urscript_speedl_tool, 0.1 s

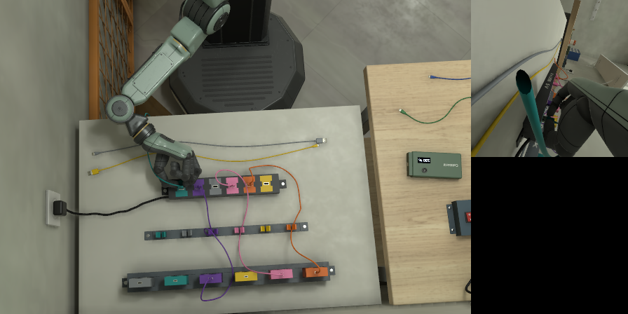R -140 1376 193, 13 40 -91, 99 -7 11, 1, tips 21 41 129, 25 68 132, 8 54 76, -13 52 68. Base. Camera 2269, 0 98 20, 100 0 0

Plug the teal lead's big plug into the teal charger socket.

speedl(in_tool([0.005, 0.007, 0.002, 0.15, 0.03, -0.33]), a=5)
rq_move(255)
set_thumb([0.000, 0.000, 0.000])
set_index([0.000, 0.000, 0.000])
set_middle([0.000, 0.000, 0.000])
set_ring([0.000, 0.000, 0.000])
set_base([0.000, 0.000, 0.00])
